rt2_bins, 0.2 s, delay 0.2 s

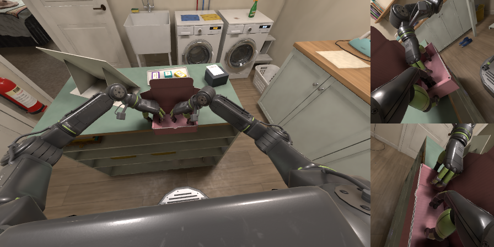R 484 -27 868, 0 1 -100, 40 92 1, 55, tips 9 10 124, 24 80 125, 7 80 126, -10 41 66, -21 40 59. L 487 101 888, 0 -6 -100, -4 100 -6, 24, tips 16 -29 123, 24 -68 125, 7 -69 125, -10 -41 63, -22 -39 57. Base. Head -6 55. Camera 95 -8 1403, 57 -6 -82, -11 -99 0

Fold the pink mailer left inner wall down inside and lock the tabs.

0 126 126 122 127 130 130 120 128 129 128 128 128 128 128 128 128 128 128 128 128 128 128 127 128 129 128 128 128 240 129 126 128 128 130 128 128 129 128 128 128 128 128 128 128 128 128 128 128 128
